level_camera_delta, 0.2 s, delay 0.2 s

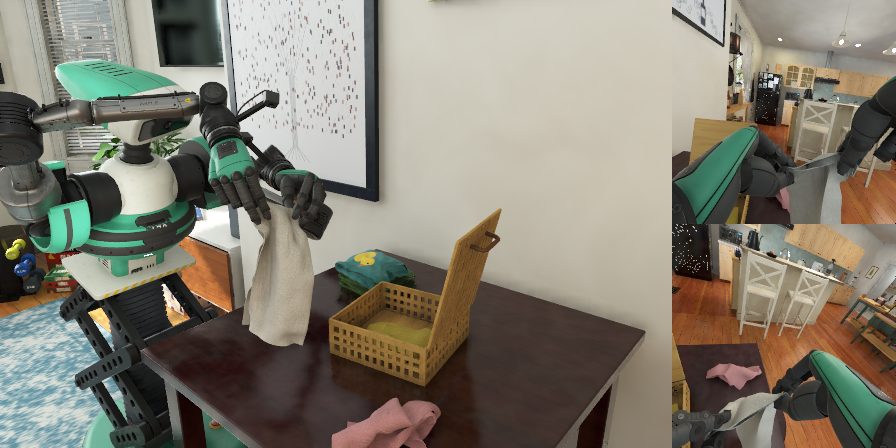R -135 263 852, 31 95 -3, 13 -7 -99, 0, tips 13 38 126, 24 49 125, 5 52 126, -10 43 56, -22 42 51. L -78 290 917, -4 57 -82, -87 38 31, 0, tips 14 -39 125, 25 -49 125, 3 -48 126, -10 -43 56, -22 -42 51. Camera 1352, -1 32 95, 100 3 0

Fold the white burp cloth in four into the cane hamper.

R519493515492484492500t504524492i497491496m500489494r500500500l501500500 L520486520509512505500t503478492i496510496m502509495r500500500l500500500
